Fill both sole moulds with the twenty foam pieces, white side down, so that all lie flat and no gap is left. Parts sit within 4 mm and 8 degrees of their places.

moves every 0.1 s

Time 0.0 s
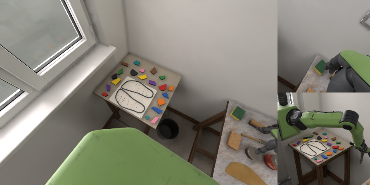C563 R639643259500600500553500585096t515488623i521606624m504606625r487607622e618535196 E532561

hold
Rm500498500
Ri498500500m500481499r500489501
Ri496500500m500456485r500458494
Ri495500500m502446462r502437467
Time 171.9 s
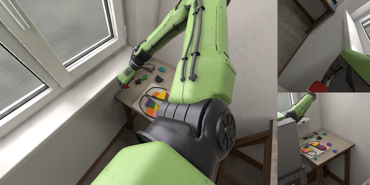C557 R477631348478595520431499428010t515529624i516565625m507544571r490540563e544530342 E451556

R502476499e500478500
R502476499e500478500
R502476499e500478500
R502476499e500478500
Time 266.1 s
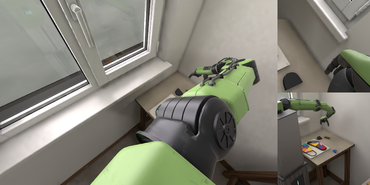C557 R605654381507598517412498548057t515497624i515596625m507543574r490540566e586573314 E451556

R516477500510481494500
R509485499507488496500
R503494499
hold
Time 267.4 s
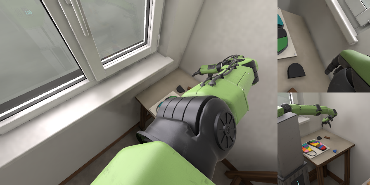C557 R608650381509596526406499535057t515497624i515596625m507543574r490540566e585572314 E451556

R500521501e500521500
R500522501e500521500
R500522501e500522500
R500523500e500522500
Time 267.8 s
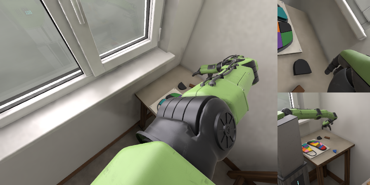C557 R608650381509596527406499535057t515497624i515596625m507543574r490540566e585572314 E451556

R500522500e500521500
R501522500e500521500
R501522501e500522500
R500523501e500521500
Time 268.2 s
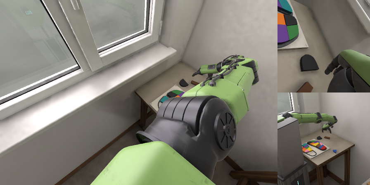C557 R608650381509596527406499535057t515497624i515596625m507543574r490540566e585572314 E451556

R500522500e500522500
R500520500e500521500
R500517500e499520501
R500511500e499515501
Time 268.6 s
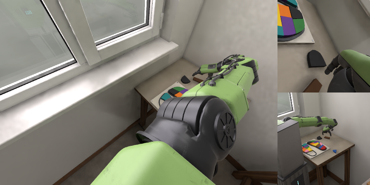C557 R608649381508596526406498535057t515497624i515596625m507543574r490540566e585573315 E451556

R500505500e500507501
hold
hold
R500508499500503500500
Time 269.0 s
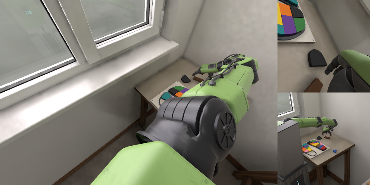C557 R608649381508596526406498535057t515497624i515596625m507543574r490540566e585573315 E451556

R500516498500505499500
R500516499500504499500
R499513500501502498500
R499507500
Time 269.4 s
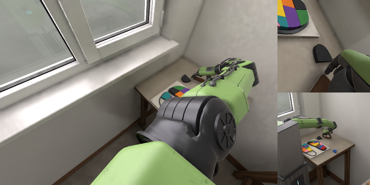C557 R608655381511596526408500540057t515497624i515596625m507543574r490540566e586575313 E451556

hold
R500500499
Rt500505500i500495500
hold
Rt500504500i500495500
Rt500504500i500495500
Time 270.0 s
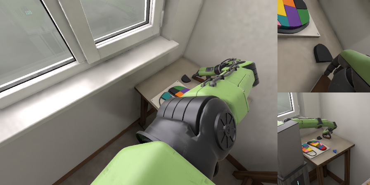C557 R608655381512596526408500540049t515502625i515590625m507543574r490540566e586575313 E451556

Rt500504500i500495500
Rt500504500i500495500
Rt500502500i500497500
Rm500500498r500500498
hold
Rt500503500i500496500m500500497r500500497
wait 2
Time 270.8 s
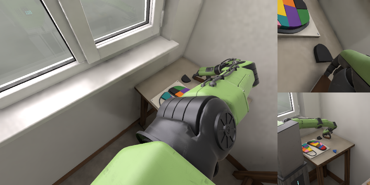C557 R608655381512596526408500540046t515504624i515587625m507543571r490540563e586575313 E451556

R500498500e500497499
R500493500e500492499
R499487499e500487499
R499482499e500482499
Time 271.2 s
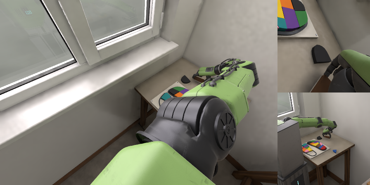C557 R608655381512596527408500540045t515504624i515586625m507543571r490540563e586575313 E451556

R499477499e500479500
R500473500e499478501
R500474500e500478501
R499476499e500478500
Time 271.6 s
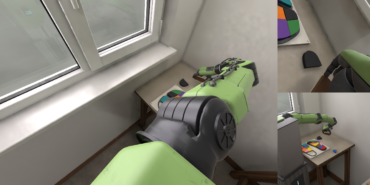C557 R608654381511596526408500539045t515504624i515586625m507543571r490540563e586575313 E451556

R499478499e500479500
R499478499e500479500
R499477499e500479500
R499476499e500478500
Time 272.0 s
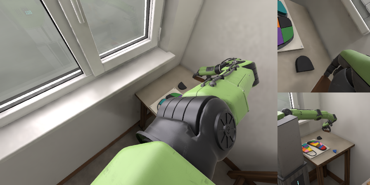C557 R608654381511596526408500539045t515504624i515586625m507543571r490540563e586575313 E451556

R499477499e500479500
R499478499e500479500
R499478499e500479500
R499480499e500479499
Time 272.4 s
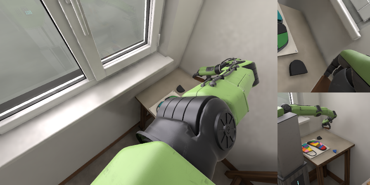C557 R608654381511596526408500539045t515504624i515586625m507543571r490540563e586575313 E451556

R499485499e501482498
R500491499e500489499
hold
hold
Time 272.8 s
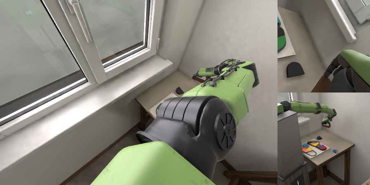C557 R608655381512596527408500540045t515505624i515586625m507543571r490540563e586575313 E451555

R500500501
Rt499503500
hold
R498504501499503500500
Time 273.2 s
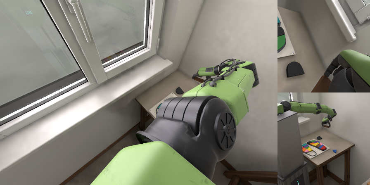C557 R608655381512596527408500540045t514505624i515586625m507543571r490540563e586575313 E451556

R493514504497510499500
R488524505495515497500
R485527504494518496500
R483526501495519495500
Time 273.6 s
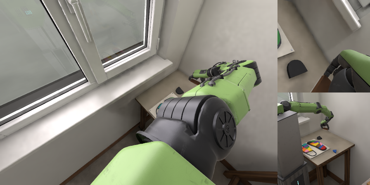C557 R604665382519597517418507557045t514505624i515586625m507543571r490540563e586573313 E451556

R482524498496518495500
R482521496498518495500
R482520494499518494500
R483516492501517494500
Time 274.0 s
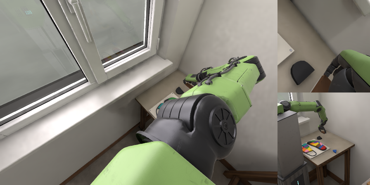C557 R596675380530595505438515577045t514505624i515586625m507543571r490540563e586570314 E451556

R483513490503516495500
R482511488504516496500
R482509484505517496500
R483506481506517496500
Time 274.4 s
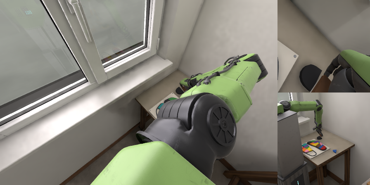C557 R589680374538593502461514591045t514505624i515586625m507543571r490540563e587569314 E451556

R483504477506517497500
R483502471506517498500t501503500
R483501465506518499500
R483500457505520500500
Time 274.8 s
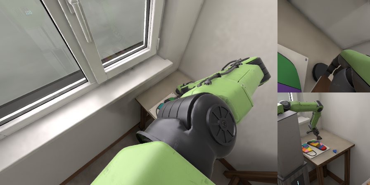C557 R581681362541591499487506599045t515505624i515586625m507543571r490540563e589571311 E451556

R483499450505522502500
R483500445504524503500
R483500443504525504500
R482500442503526504500
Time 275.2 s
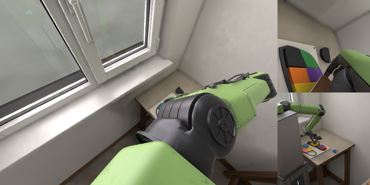C557 R573681339535593492523500597045t515505624i515586625m507543571r490540563e593578299 E451556

R480499443502526503500
R480499446500526502500
R481502450500527502500
R484506458500526502500
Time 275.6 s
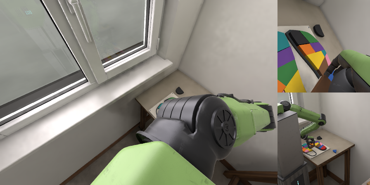C557 R564681315525595482560500580045t515505624i515586625m507543571r490540563e594593280 E451556

R489510470500521501500
R493514481499515501500
R496515491499508501500
R498511497499504501500
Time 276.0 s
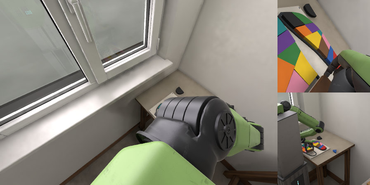C557 R560685306519595477577501564044t515505624i515586625m507543571r490540563e589603270 E451556

R499505499
hold
R500500500
hold
R501500501500499500500
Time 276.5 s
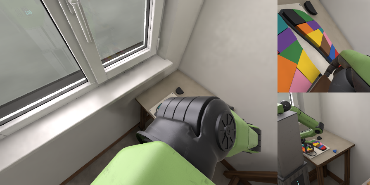C557 R560687305518595476578502563044t515505624i515586625m507543571r490540563e588604269 E451556

R501500504500497501500
R501500505500496501500
hold
hold
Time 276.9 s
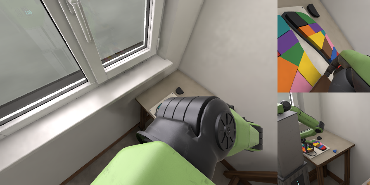C557 R560687307518596476575502566044t515505624i515586625m507543571r490540563e589603270 E451556

hold
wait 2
R500504500e500503500
R500508500t500504500i501496500e500507500
R500509499e500509500
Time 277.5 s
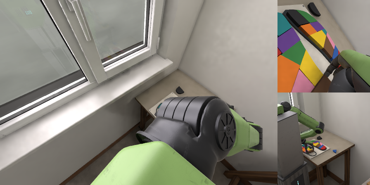C557 R560688307518596476575502566044t515505624i515586625m507543571r490540563e589603270 E451555

R500505499
hold
hold
hold
R499500500t500503500i500497500
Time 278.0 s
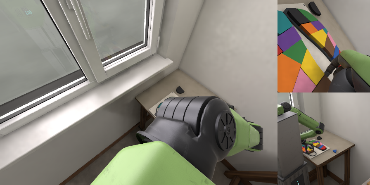C557 R561688307518596476575502566044t515506624i515586625m507543571r490540563e589603270 E451556

R499499500t500501500i500499500
R500498500t500499500i500501500
R500498500t500498500i500502500
Rt500497500i500503500
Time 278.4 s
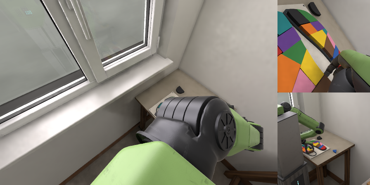C557 R560687307518596477575502566046t515504624i515587625m507543571r490540563e589603270 E451556

Rt500496500i500504500
Rt500496500i500506500m500500502r500500501
Rr500500502
Rm500500503r500500503
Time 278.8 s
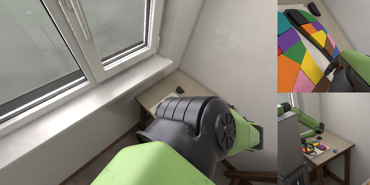C557 R560687307518596477575502566053t515500624i515594625m507543572r490540564e589603270 E451556

hold
R500499500
R500495500e501495500
R500489500e501489500
R500486500e500486500
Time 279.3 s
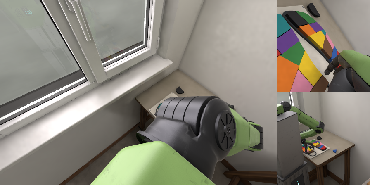C557 R560687306518596477575502566054t515500624i515594625m507543574r490540566e589603270 E451556

R500490500
R500496500
hold
hold
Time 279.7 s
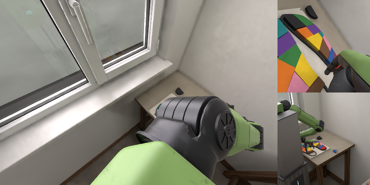C557 R560687307518596477575502566054t515500624i515594625m507543574r490540566e589602270 E451556

hold
B500500493
B500500479
B500500462
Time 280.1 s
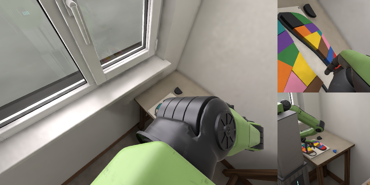C557 R561686306518596477575502566054t515500624i515594625m507543574r490540566e590602270 E451556

R501500499 B500500447
B500500438
R501500499 B500500435
B500500437
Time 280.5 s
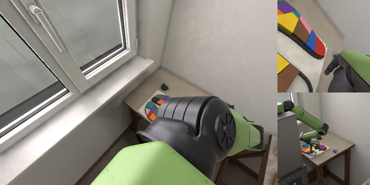C557 R560687306518596477575502566054t515500624i515594625m507543574r490540566e590602268 E451556

R500499500500500500500 B500500444
B500500455
B500500471
R499500501 B500500488
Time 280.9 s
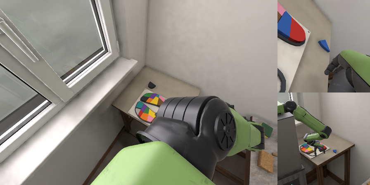C557 R560686306518596477575502566054t515500624i515594625m507543574r490540566e589602270 E451555

hold
hold
hold
hold
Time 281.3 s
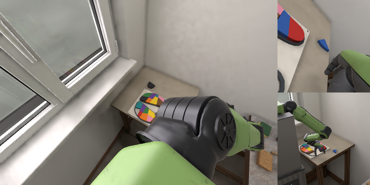C557 R561687306518596477575502566054t515500624i515594625m507543574r490540566e589602270 E451556

R493493517504499501500t500501500i500499500
R484488536508498502500t500503500i500497500
R478492549510498503500t501502500i500498500
R477498554510498505500t501502500i500497500
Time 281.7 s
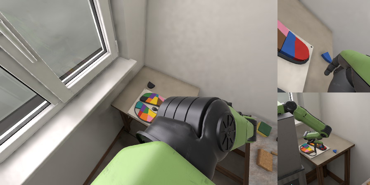C557 R555684320516598487574497567051t515502624i515592625m507543574r490540566e587604278 E451556

R477501556510497506500t500501500i500499500
R478501557510497506500t500503500i500497500
R478499557509498507500t500501500i500499500
R478498557509498507500t500502500i500497500
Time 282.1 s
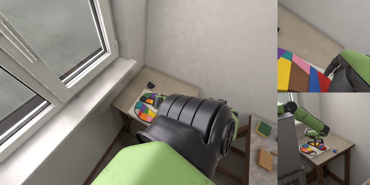C557 R544684346507600501572494569047t515504624i515589625m507543574r490540566e579609289 E451556

R479499557509498507500i500499500
R479500557508498508500t500503500i500497500
R479499557508497508500t500501500i500499500
R480498557508498508500t500501500
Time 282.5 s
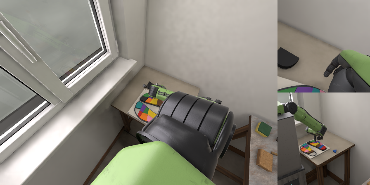C557 R534684371495599513570494571044t515506624i515587625m507543574r490540566e569613298 E451556

R480500557507498508500
R481504555506497508500
R486509543504498508500
R493513528503498506500
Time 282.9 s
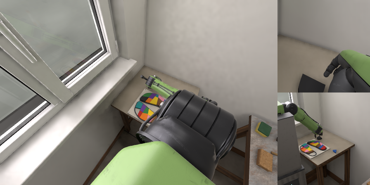C557 R525687394483596520568497573044t515506624i515587625m507543574r490540566e555617307 E451556

R498508513
R501502503501500501500
hold
hold
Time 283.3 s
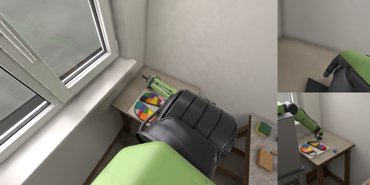C557 R524689398480596521568498573044t515506624i515587625m507543574r490540566e551617308 E451556

hold
hold
hold
R501500499
hold
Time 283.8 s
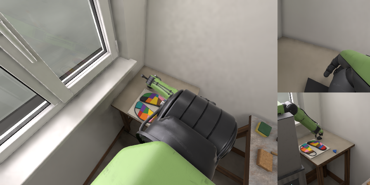C557 R525689398480596521568498573044t515506624i515587625m507543574r490540566e552617308 E451556

R500500500
R500500500
hold
R499503500
R498509501499499500500
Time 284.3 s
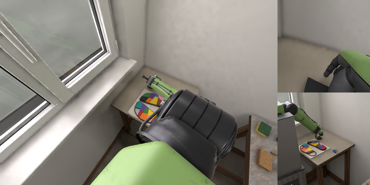C557 R525690398479596521568498574044t515506624i515587625m507543574r490540566e551617308 E451556

R498513501498499500500
R499513501
R500509501499500501500
hold
